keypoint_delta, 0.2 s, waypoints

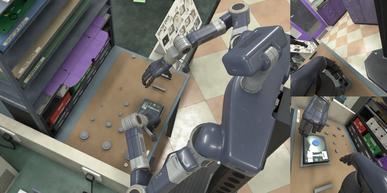R 99 1374 844, 0 100 0, -91 0 -42, 96, tips 15 -18 120, 21 110 122, 4 112 122, -12 113 119, -27 106 101. L 67 1428 620, 0 100 -1, -69 -1 -73, 22, tips 15 -29 124, 24 -66 125, 6 -65 126, -10 -39 63, -21 -39 58. Base. Camera 2359, 2 88 48, 100 -3 0

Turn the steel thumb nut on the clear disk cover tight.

R500500500t500500500i500504498m500500500l500502498 L500500500514501497487501504t500500500i500500500m500500500r500500500l500500502 B500500500
